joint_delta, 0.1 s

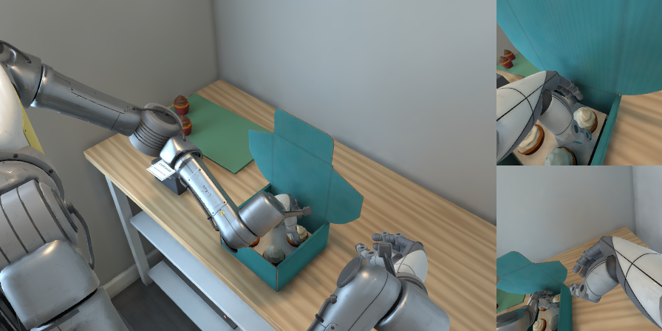R joints 6 46 16 112 84 -71 45, 574 -389 311, 4 85 -52, 98 -13 -14, 22, tips 15 32 134, 25 69 135, 6 70 135, -11 70 131. L joints 56 -2 -85 71 19 -98 156, 613 -131 79, 32 -20 -93, -51 -86 1, 63, tips 12 -11 134, 26 -90 135, 7 -90 135, -11 -43 71. Torso joints 900. Base. Camera 137 -692 966, 38 63 -67, 84 -54 -3

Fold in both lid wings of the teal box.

R500500500502499500502501t500500500i500499500m500500500r500500500 L489574526652461466486499t500499500i500500500m500500500r500500500 B500500500
